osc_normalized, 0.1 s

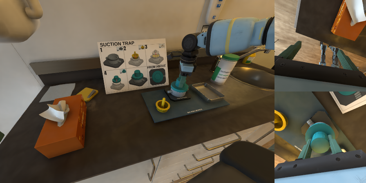R 548 -447 992, 0 0 -100, 80 -61 0, 47. L 418 253 1102, 0 0 -100, 0 -100 0, 110. Base. Camera 199 -34 1309, 72 -31 -62, -40 -92 0

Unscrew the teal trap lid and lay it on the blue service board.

[0.000, 0.000, 0.000, -0.001, 0.000, 0.286, 0.32, 0.000, 0.000, 0.000, 0.000, 0.000, 0.000, -1.00, 0.000, 0.000, 0.000]
